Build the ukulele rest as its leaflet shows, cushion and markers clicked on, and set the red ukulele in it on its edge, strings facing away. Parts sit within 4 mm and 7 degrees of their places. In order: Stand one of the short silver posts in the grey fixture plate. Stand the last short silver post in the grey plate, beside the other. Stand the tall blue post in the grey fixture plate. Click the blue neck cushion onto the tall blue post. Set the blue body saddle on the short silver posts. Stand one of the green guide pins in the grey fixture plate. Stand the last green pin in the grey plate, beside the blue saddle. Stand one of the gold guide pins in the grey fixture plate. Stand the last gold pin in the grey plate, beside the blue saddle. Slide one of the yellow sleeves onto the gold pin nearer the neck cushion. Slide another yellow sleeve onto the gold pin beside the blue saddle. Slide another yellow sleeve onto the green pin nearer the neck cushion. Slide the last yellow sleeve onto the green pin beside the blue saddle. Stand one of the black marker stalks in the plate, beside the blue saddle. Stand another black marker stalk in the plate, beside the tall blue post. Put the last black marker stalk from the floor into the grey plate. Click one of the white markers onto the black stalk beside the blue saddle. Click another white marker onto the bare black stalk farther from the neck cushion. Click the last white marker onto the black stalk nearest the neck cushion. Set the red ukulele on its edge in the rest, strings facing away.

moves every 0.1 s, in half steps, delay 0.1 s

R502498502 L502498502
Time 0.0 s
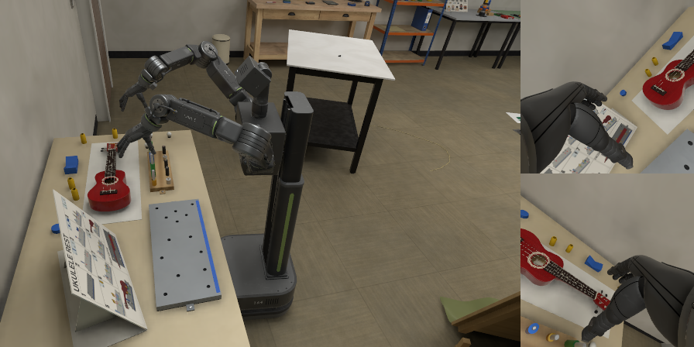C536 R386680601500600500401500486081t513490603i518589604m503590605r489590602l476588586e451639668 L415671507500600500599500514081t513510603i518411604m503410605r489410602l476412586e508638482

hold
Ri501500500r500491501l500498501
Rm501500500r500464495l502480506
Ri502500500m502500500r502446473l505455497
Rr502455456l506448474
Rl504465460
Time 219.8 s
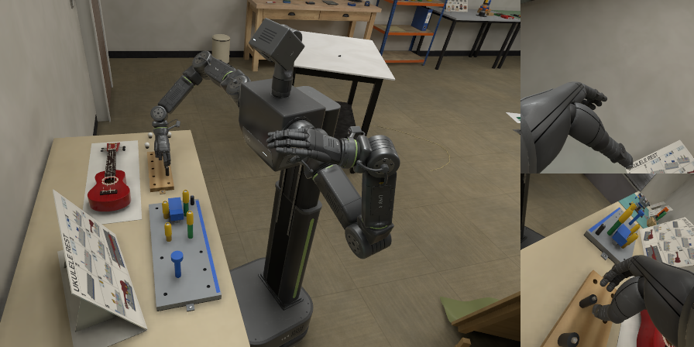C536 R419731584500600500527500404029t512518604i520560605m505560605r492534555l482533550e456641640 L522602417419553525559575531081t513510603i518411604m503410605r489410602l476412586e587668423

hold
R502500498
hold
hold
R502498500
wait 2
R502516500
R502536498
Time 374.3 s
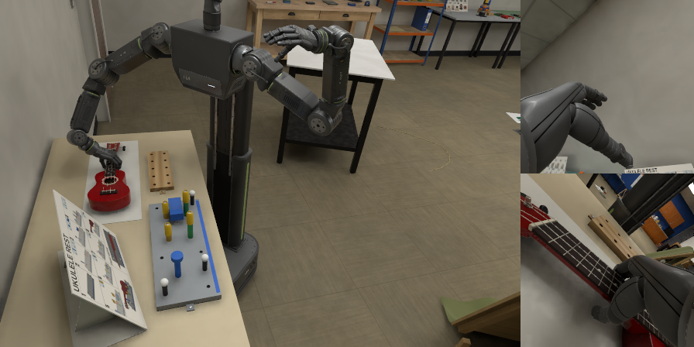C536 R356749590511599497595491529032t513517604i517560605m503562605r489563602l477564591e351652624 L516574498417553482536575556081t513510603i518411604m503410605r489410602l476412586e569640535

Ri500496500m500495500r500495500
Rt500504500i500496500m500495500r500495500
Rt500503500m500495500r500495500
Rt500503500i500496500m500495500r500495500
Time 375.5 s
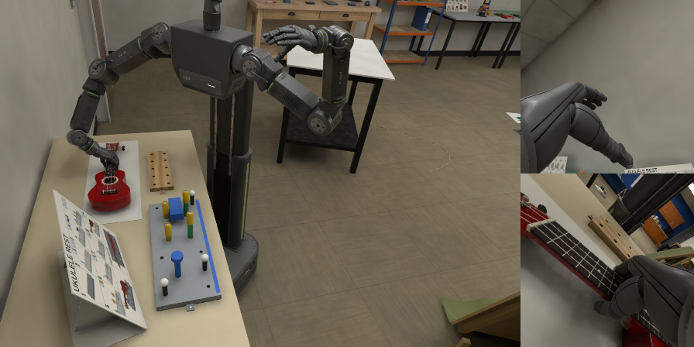C536 R356749590511599497595491529016t512523604i518557605m503546606r489551602l477564591e351652624 L516574498417553482536575556081t513510603i518411604m503410605r489410602l476412586e569640535

Rt504533485i499484495m500493495r501496499
R502494500t504532483i499484493m501491494r501495498l500497500
R502476498500504500500t503528486m501490495r500494498l501496500e488478508
R508456493500510500500t502524488i500486495r500494498l501496500
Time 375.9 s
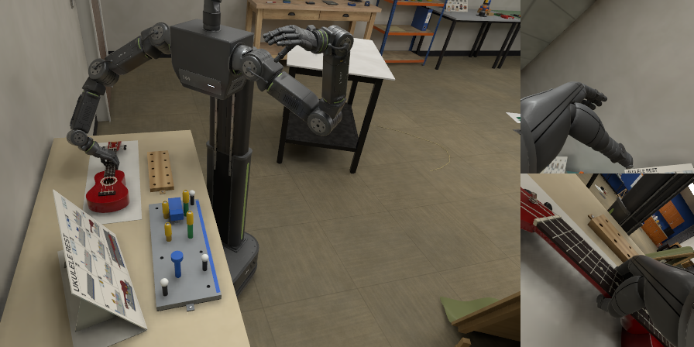C536 R356749589511599497595491529002t515533601i516551603m504544603r490550602l476562591e351652624 L515574498417553482536575556081t513510603i518411604m503410605r489410602l476412586e569640535

R516440481502518500500i501488497l501496500
R524434472504528499500t500525488m500492497
R530438464507534497500
R533448462509538498500
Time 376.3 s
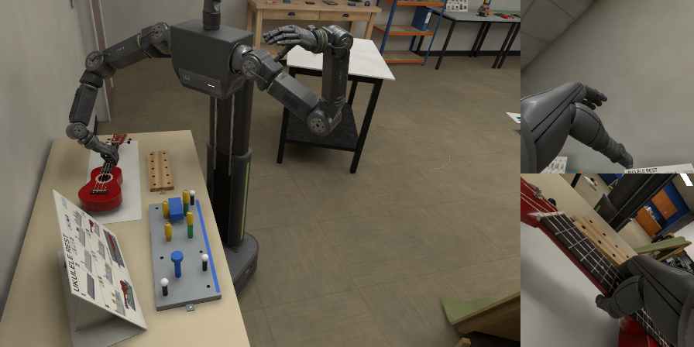C536 R359739586510600498598491517003t516531602i518551603m503543604r489548601l477560592e348646628 L515574498417553482536575556081t513510603i518411604m503410605r489410602l476412586e569640535

R535456458509538498500
R535460458509538498500
R537464459509536496500
R537466459511536496500
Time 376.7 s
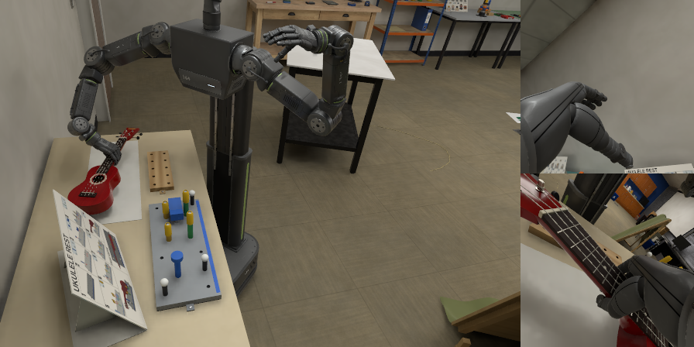C536 R365732578511599502599490493001t515532602i518549603m503542603r489547601l477559592e346643630 L515574498417553482536575556081t513510603i518411604m503410605r489410602l476412586e569640535

R539466459511536494500t500525488i499490497m501495498r501496499l501497500
R537466459511536494500
R537466459511536494500e495488495
R539464459513536495500e494488491
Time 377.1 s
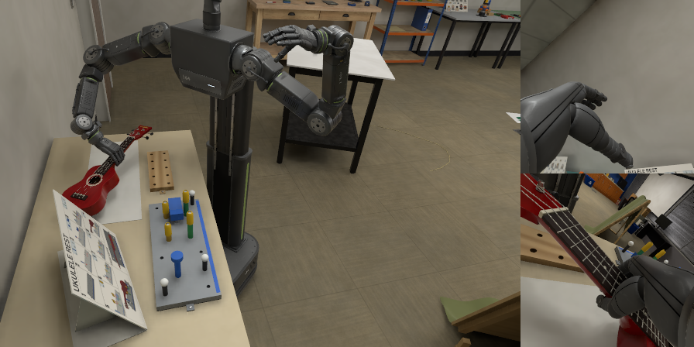C536 R372727571514599508595488471001t514532602i518549603m503542604r490548601l477559592e346641630 L515574498417553482536575556081t513510603i518411604m503410605r489410602l476412586e569640535

R541464460514536493500e494490489
R541462460514534493500
R541462460516534491500
R541460462518532492500t499525488i499491497
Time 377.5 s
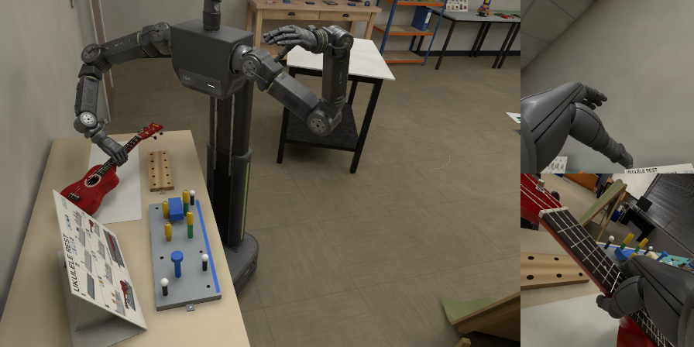C536 R379721564520597513586489450001t514532602i518549603m503542604r490547601l477559592e345640628 L515574498417553482536575556081t513510603i518411604m503410605r489410602l476412586e569640535

R541460462519532490500
R543458462519530490500
R542456464521530490500
R542454464523528489500
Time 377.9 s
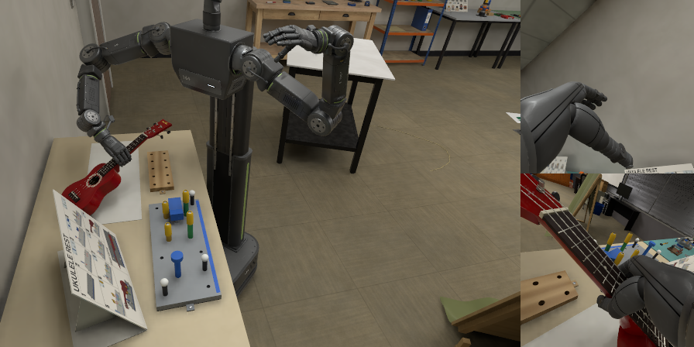C536 R387714557529593521574492433001t513532602i517549603m503542604r490547601l477559592e344639625 L515574498417553482536575556081t513510603i518411604m503410605r489410602l476412586e569640535

R544454466525528489500
R544456468525526489500
R543454470527524489500e497486465
R541454472529522490500e498484463
